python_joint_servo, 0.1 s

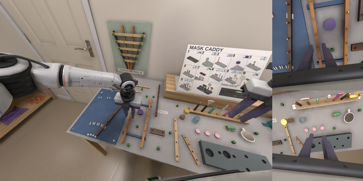R joints 70 104 -62 122 98 -94 -121, 290 -462 198, 1 0 -100, -62 -79 0, 30. L joints 96 7 -113 88 -83 68 -124, 436 -8 54, 0 0 -100, -37 -93 0, 30. Torso joints 356. Base. Head -7 45. Camera 151 -10 548, 70 -9 -71, -13 -99 0
right.servo_j([1.219, 1.808, -1.077, 2.138, 1.716, -1.648, -2.119])
right.gripper.move(0.030)
left.servo_j([1.669, 0.122, -1.974, 1.528, -1.447, 1.186, -2.160])
left.gripper.move(0.030)
torso.move(0.356)
base.move(0.000, 0.000, 0.000)
head.move(-0.127, 0.784)

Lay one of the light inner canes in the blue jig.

right.servo_j([1.218, 1.807, -1.077, 2.138, 1.715, -1.649, -2.118])
left.servo_j([1.642, 0.109, -1.986, 1.498, -1.462, 1.172, -2.169])
